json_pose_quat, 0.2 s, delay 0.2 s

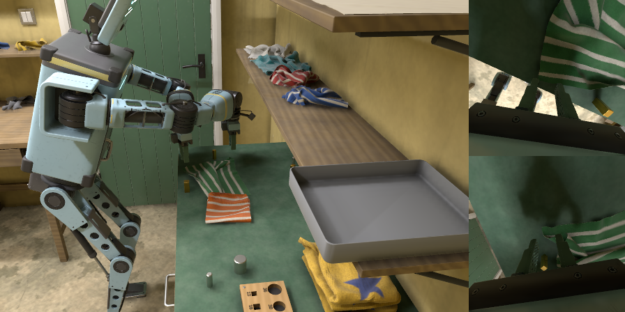R 563 74 876, 2 0 -100, 9 -100 0, 31. L 357 15 854, 5 -13 -99, 33 -93 14, 31. Base. Camera 411 -1385 1600, 10 88 -47, 99 -11 0
{"right": {"position": [0.563, 0.074, 0.876], "rotation": [0.001, -0.999, -0.045, -0.008], "gripper": 0.031}, "left": {"position": [0.357, 0.015, 0.854], "rotation": [0.067, 0.983, 0.171, 0.011], "gripper": 0.031}, "base": [0.000, 0.000, 0.000]}

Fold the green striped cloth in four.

{"right": {"position": [0.563, 0.074, 0.871]}, "left": {"position": [0.358, 0.015, 0.851]}}
